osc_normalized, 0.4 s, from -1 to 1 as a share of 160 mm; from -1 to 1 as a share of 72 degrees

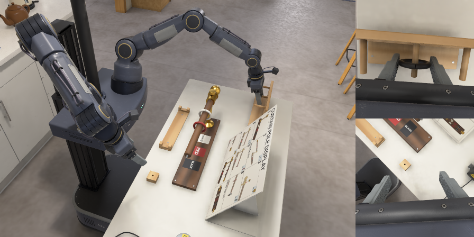R 358 -364 262, 32 38 -87, 77 -64 0, 90. L 705 290 90, 34 0 -94, 0 -100 0, 55. Base. Camera 682 -939 1022, -22 69 -68, 94 33 3

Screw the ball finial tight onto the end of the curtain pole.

[0.000, 0.000, 0.000, 0.000, 0.000, 0.000, -0.63, -0.066, -0.001, 0.056, 0.000, 0.000, 0.000, 0.05, 0.000, 0.000, 0.000]
